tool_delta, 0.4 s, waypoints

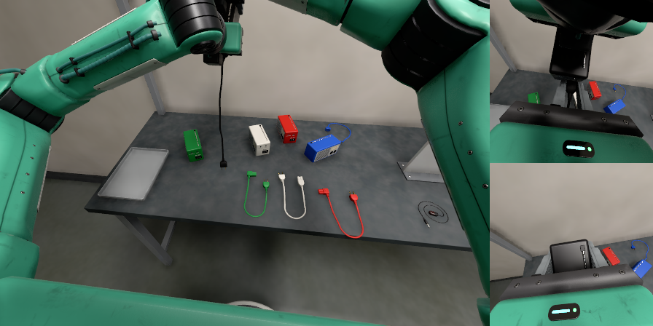R -46 109 639, 10 55 83, 99 1 -12, 60. L -51 171 526, 11 48 87, 99 1 -13, 21. Camera 611, 0 74 67, 100 0 0

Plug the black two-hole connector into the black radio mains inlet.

R489497495500496499490 L504497499501504499479
